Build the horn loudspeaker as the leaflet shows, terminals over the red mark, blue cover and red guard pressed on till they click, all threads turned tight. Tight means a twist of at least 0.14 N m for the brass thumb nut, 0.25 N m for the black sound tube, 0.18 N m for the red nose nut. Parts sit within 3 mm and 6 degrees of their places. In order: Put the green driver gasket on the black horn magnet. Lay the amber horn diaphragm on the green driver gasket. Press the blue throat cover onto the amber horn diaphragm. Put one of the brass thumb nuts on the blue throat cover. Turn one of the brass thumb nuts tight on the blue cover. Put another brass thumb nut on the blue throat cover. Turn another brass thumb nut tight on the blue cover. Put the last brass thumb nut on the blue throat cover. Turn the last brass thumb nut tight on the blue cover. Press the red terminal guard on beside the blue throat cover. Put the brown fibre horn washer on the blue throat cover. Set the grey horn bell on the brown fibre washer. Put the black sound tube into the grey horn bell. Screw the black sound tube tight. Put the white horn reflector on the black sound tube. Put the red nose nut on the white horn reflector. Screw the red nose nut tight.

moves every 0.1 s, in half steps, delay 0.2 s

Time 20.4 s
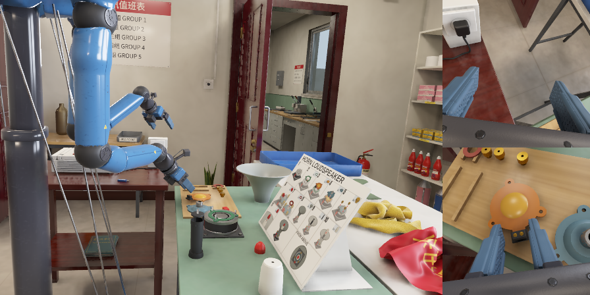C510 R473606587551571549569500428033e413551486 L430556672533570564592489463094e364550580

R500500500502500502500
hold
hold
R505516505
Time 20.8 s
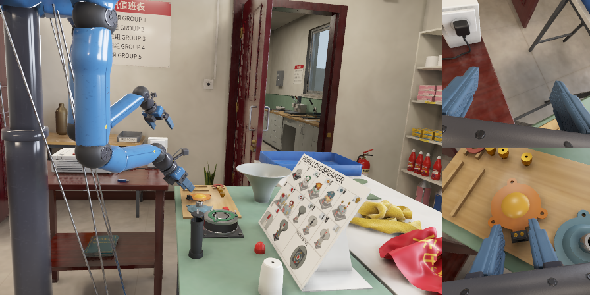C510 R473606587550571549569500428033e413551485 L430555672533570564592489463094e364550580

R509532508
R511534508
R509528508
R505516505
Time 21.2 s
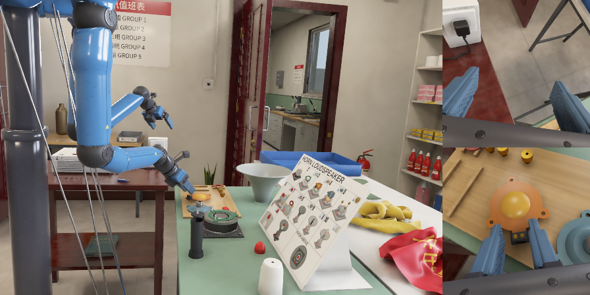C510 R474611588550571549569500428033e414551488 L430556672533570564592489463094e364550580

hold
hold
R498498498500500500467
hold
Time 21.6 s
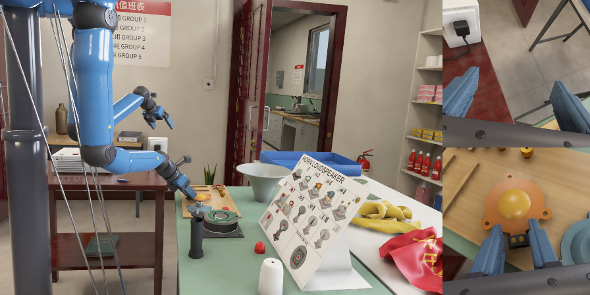C510 R475614589550571549569500428033e415551490 L430556672533570564592489463094e364550580

R500500500
hold
hold
hold
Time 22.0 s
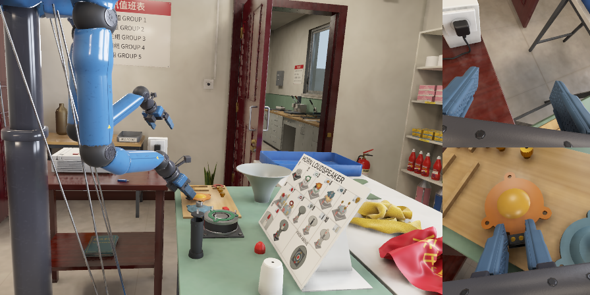C510 R475614589550571549569500428020e415551489 L430556672533570564592489463094e364550580

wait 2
R500478500
R500452500
R500430500
R500416500
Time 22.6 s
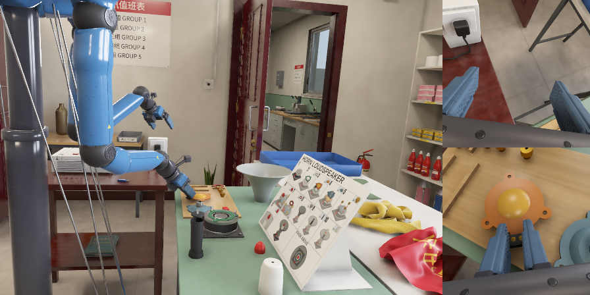C510 R475612589550571549569500428020e414551489 L430556672533570564592489463094e364550580

R500420500
R500438500
R500466500
hold
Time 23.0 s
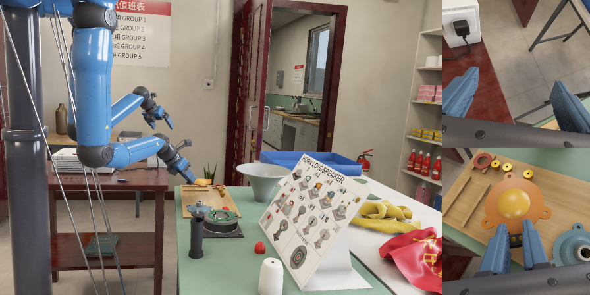C510 R475596589550571549569500428020e413551487 L430556672533570564592489463094e364550580

hold
hold
B500500499
B500501492
B500504480
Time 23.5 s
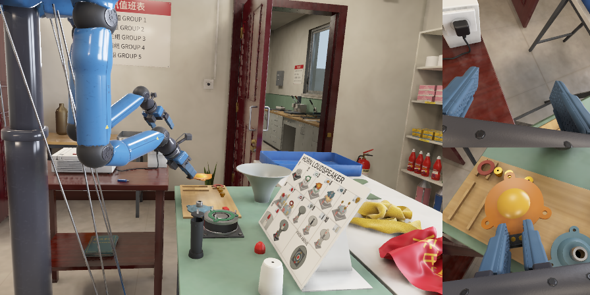C510 R475591589550571549569500428020e413551487 L430556672533570564592489463094e364550580

B500507465
B501508453
B501510442
B501512434
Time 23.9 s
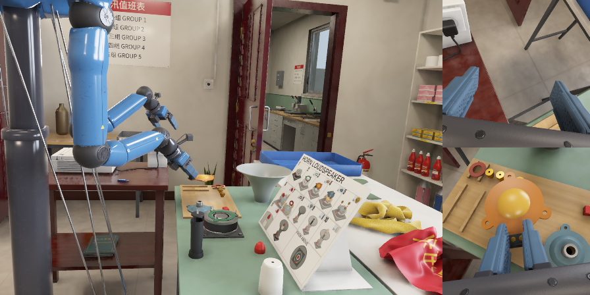C510 R478591584553571546565500424020e410551486 L438555669537569562590489458094e366550582

B501512429
B501512428
B501512430
B501512434
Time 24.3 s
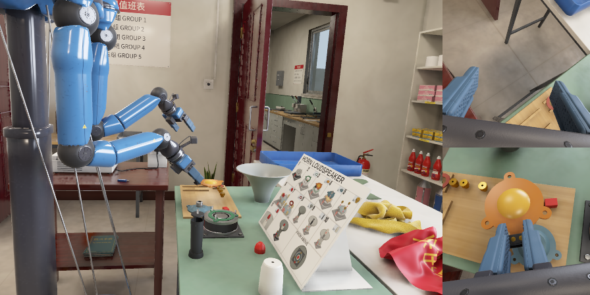C510 R485591567561571534549500413020e400551484 L462556659548570553580489441094e375550587

B501510442
B501508453
B500506466
B500503480
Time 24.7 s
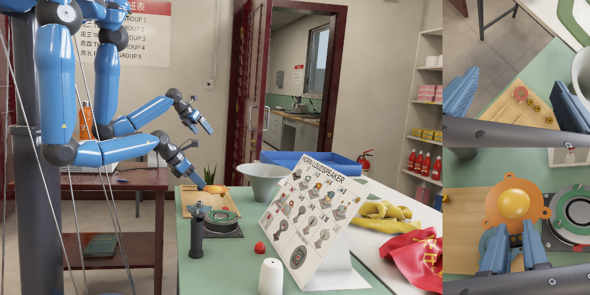C510 R489591550567571522531500405020e389551485 L485556644558570543567489427094e385550590

R500498500
hold
hold
hold
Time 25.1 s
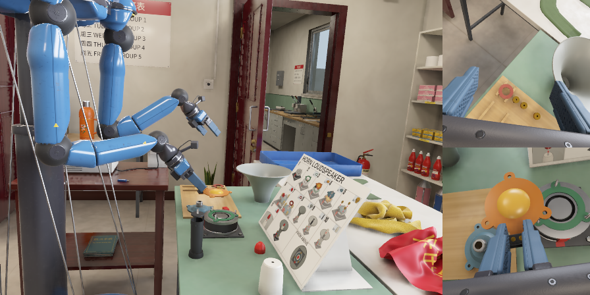C510 R489591543568571517524500403020e385551486 L492556637561570539562489422094e389550591

R507504475500504500500
R514508446500508500500
R521510423500510500500
R524512415500512500500
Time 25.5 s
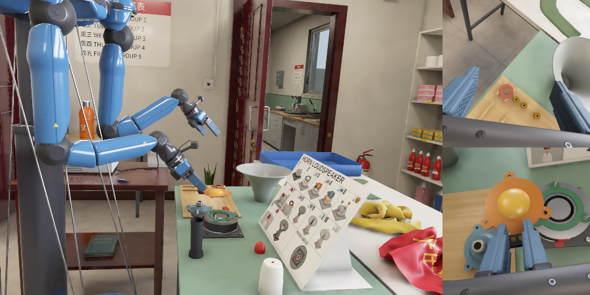C510 R490592539568572516522500403020e384551485 L492556638561570539562489422094e389550591

R518524440
R507532473500504500500
R502522492
R500508498
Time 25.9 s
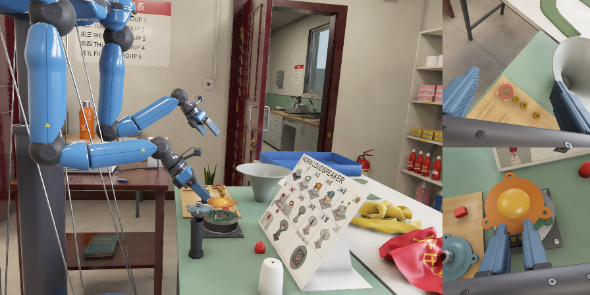C510 R494595525569572512516501401020e381550484 L492555637561570539562489422094e389550591

hold
hold
R500506500
R500512498498500498500
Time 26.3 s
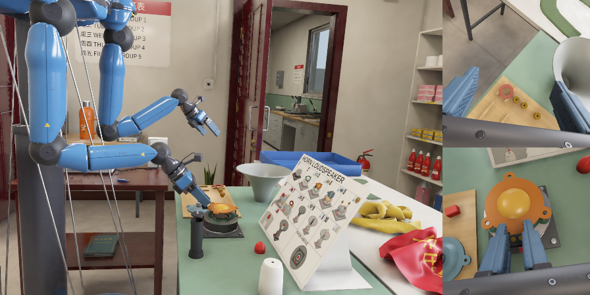C510 R494598524569572511516501401020e381550485 L492556637561570539562489422094e389550591

R500516498
R500516500
R500520502
R500520500
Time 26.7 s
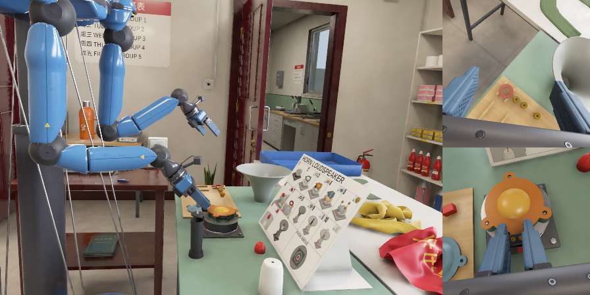C510 R495602524569571511516500401020e382550485 L492556637561570539562489422094e389550591

R500514500
hold
hold
R498500500500500500511
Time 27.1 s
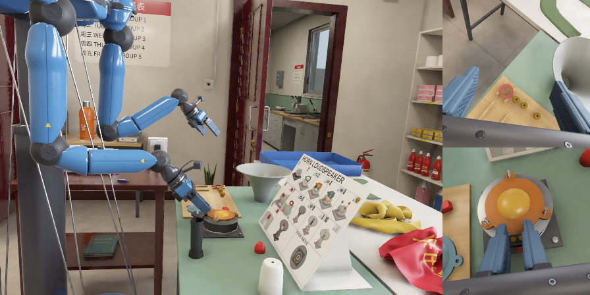C510 R495605524570571511515500401020e382550485 L492556637561570539562489422094e389550591

hold
hold
R500500500
hold
hold
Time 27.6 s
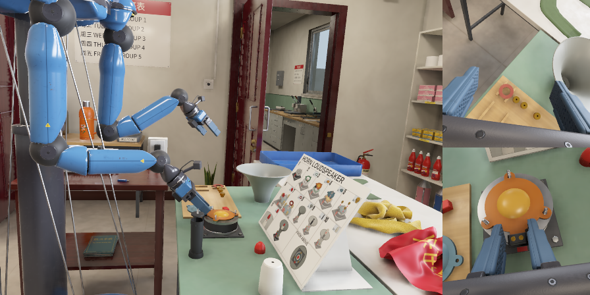C510 R494605524570571511515500401031e382550485 L492556637561570539562489422094e389550591

R498496500
R492478498
R483464503500500500511
R479472535500492500500
R477490569500482500500
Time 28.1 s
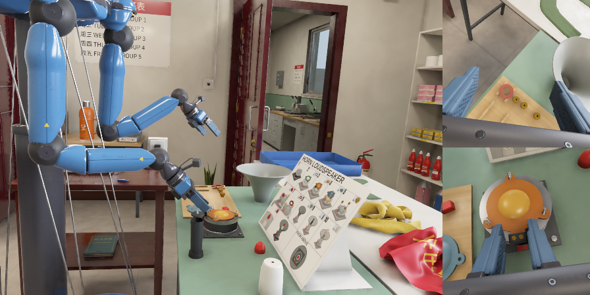C510 R493602524570571511515500401031e381550484 L492556637561570539562489422094e389550591

R478508594500476500500
R480520606500472500500
R481522610502472498500
R480522604502474498500
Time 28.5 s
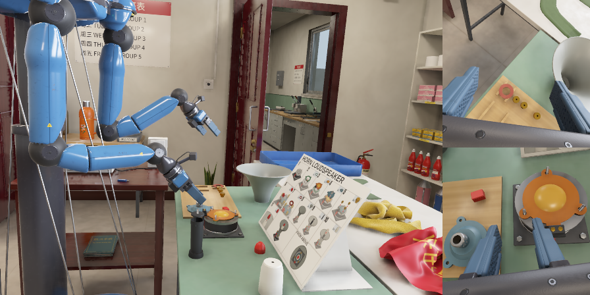C510 R488601543567571522532499405042e384551485 L492556637561570539562489422094e389550591

R481518590502476498500
R487512569502482498500
R493506537500490498500
hold
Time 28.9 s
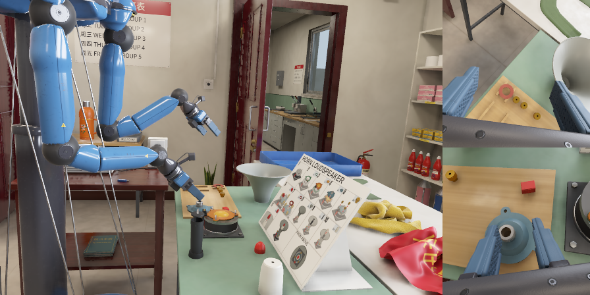C510 R485605561564570533546500411042e388551488 L492556637561570539562489422094e389550591

hold
hold
hold
hold
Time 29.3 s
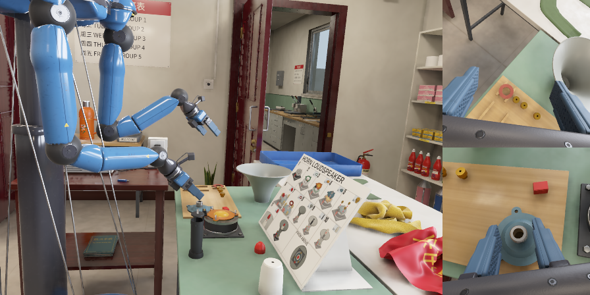C510 R484606564563569534548499412042e390551490 L492556637561570539562489422094e389550591

hold
R500500498
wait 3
R504512503
R509524506502500502500
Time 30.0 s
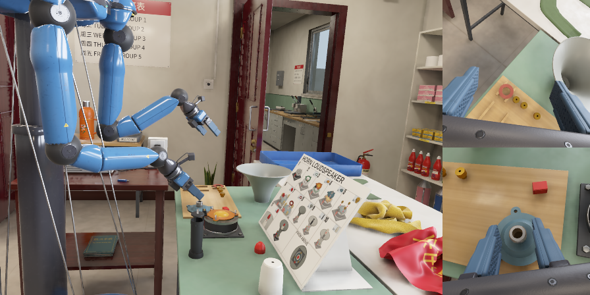C510 R484606564563569535548499412042e390551490 L492556637561570539562489422094e389550591

R511526508
R509524508
R507524505
R507520503
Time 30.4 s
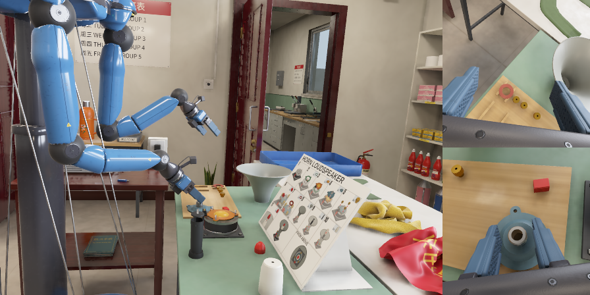C510 R486610565563570535548501412042e392550492 L492556637561570539562489422094e389550591

hold
R500502500
hold
R498500500500498500470
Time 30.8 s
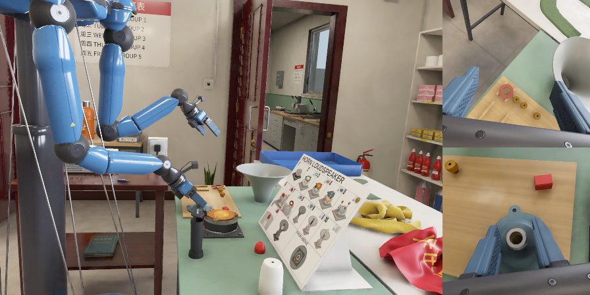C510 R488614566563570535548501412042e394550494 L492556637561570539562489422094e389550591

hold
R500500500
hold
hold
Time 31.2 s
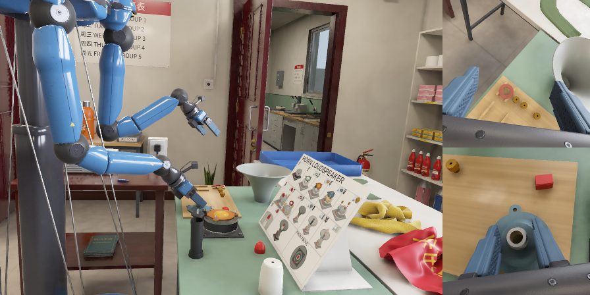C510 R487614566562570536549501413042e394550493 L492556637561570539562489422094e389550591

hold
hold
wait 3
R500478500
R500456498500502500500
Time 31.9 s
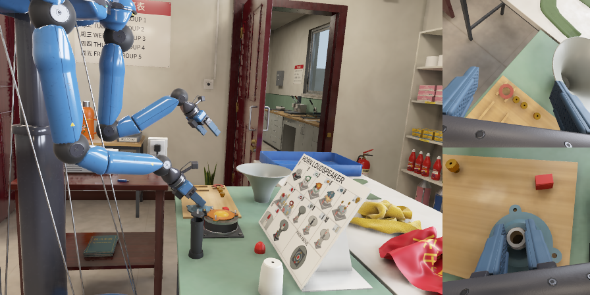C510 R487614566562570536549501413025e394550493 L492556637561570539562489422094e389550591

R506436489500504500500
R515426476500506500500
R527428456500512500500
R537440436500516500500
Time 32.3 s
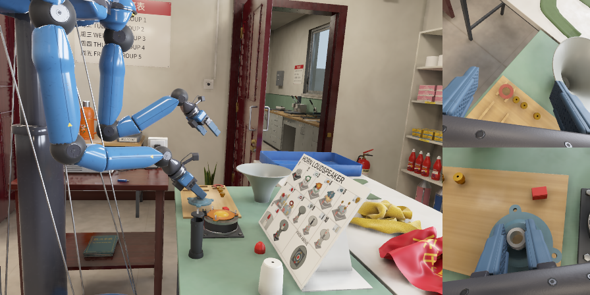C510 R488603564563570534547501412025e392550492 L492556637561570539562489422094e389550591

R545456423500520500500
R551470414500522500500
R552482410500522500500
R552490412500524498500
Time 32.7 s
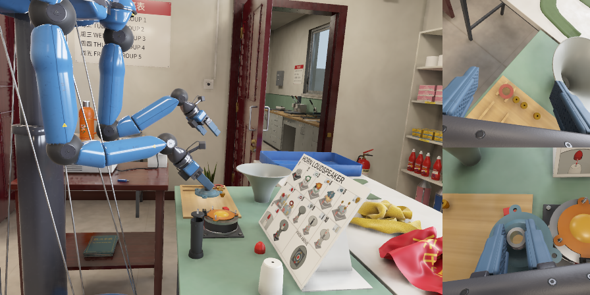C510 R496592549566570526536501407025e391551490 L492556637561570539562489422094e389550591

R548504418500522498500
R542518429500518498500
R525528456500512498500
R509534483
